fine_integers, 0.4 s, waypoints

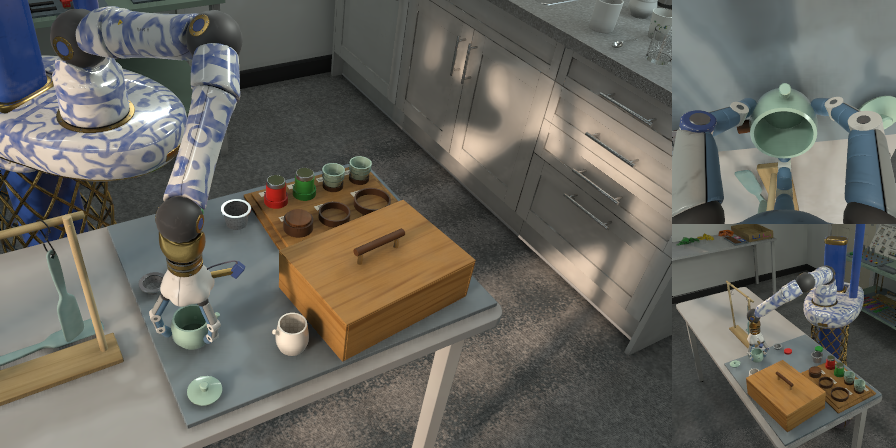R 472 -274 48, 0 0 -100, 26 -97 0, 70, tips 0 -42 146, 36 21 146, -38 23 147. Base. Camera 997 -916 979, -28 71 -64, 91 42 6
47199,-27354,4830,31133,4067,-3,6971,0,-4244,14641,3634,2099,14640,-3787,2271,14669,0,0,0

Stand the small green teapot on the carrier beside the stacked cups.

47224,-25508,7316,30974,5149,2,5471,0,-2584,14271,1712,996,14075,-1675,949,14099,-1,10,0
